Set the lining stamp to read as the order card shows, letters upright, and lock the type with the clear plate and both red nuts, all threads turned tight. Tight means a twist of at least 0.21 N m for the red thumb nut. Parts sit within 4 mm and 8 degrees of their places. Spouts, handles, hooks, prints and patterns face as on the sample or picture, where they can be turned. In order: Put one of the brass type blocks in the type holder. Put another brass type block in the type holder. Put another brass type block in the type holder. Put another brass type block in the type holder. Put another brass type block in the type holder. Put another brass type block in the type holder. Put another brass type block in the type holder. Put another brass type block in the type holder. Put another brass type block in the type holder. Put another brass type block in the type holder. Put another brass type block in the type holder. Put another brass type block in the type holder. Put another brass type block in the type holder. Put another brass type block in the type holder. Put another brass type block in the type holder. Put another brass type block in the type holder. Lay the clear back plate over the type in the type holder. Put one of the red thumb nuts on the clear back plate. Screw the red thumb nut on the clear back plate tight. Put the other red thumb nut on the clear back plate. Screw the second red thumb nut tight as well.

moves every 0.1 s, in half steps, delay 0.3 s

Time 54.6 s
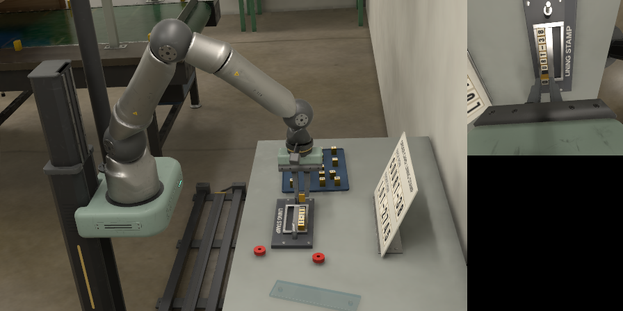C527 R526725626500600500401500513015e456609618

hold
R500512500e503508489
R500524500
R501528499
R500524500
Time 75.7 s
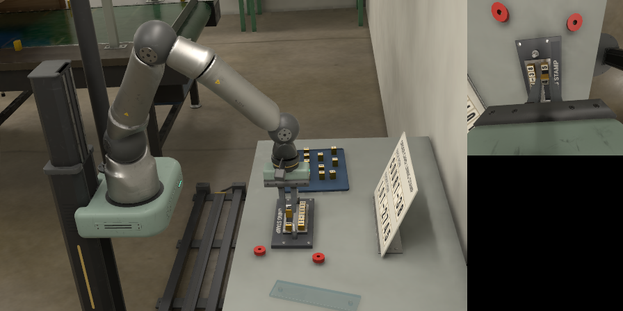C527 R516725609500600500401500513015e448608613

hold
R500502500
R500512500
R500522500
R500526500
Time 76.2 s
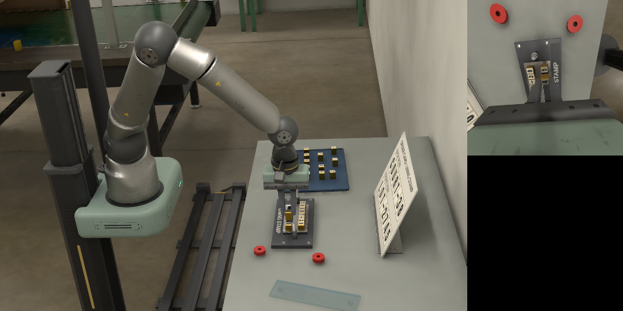C527 R516726609500600500401500513015e448608612

R500524500
R500518500
R499512499
R499508499
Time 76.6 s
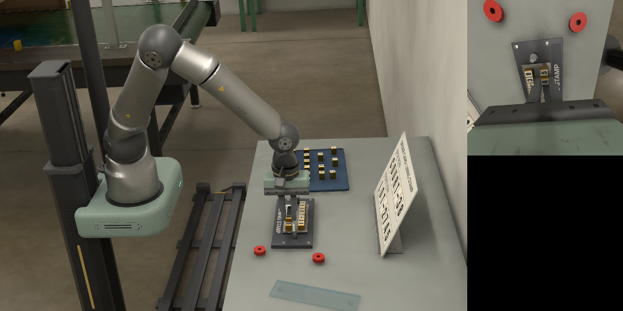C527 R516731609500600500401500513015e450610611

hold
hold
R500502500500500500510
R500502500500500500505
hold
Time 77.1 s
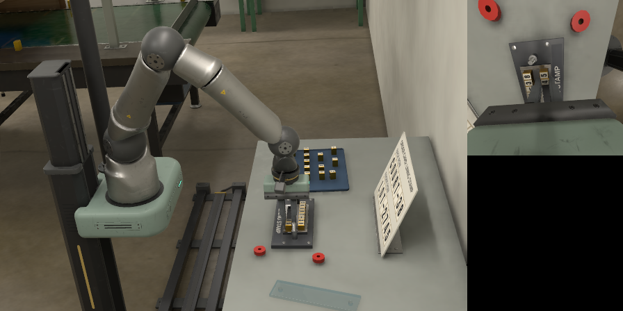C527 R516733609500600500401500513015e452611610

hold
hold
hold
hold
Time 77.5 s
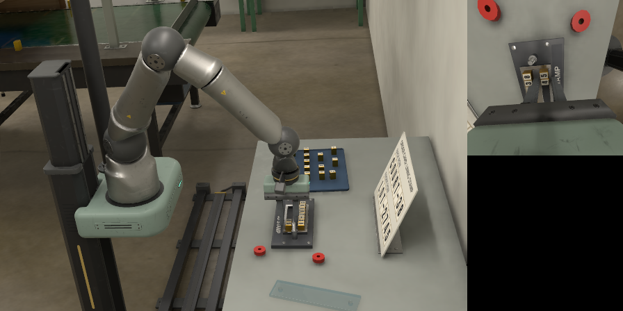C527 R516734609500600500401500513025e452611610

hold
R500490500
R501474501
R507462516
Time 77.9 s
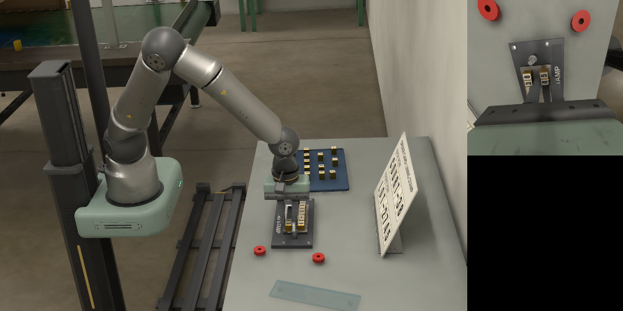C527 R516734609500600500401500513020e452611610

R513456540
R521462568500498500510e502486528
R529478588e516496529
R534490597e530502532
